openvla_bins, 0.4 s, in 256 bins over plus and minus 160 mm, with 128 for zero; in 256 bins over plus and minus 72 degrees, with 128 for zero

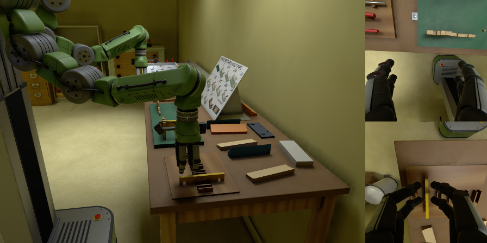R 12 131 760, 0 93 38, -17 -37 91, 19, tips 19 -17 146, 18 17 146, -18 17 146, -18 -17 147. L -220 -207 1396, -1 93 37, 17 37 -91, 126, tips 18 74 147, 18 -74 147, -18 -74 147, -18 74 147. Base. Camera 1259, 0 -93 -37

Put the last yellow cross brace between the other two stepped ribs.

128 130 129 128 128 128 39 128 128 128 128 128 128 128 128 128 128 128 128 128 128 128 128 128 128 255 128 128 128 128 128 128 128 128 128 128 128 128 128 128 128
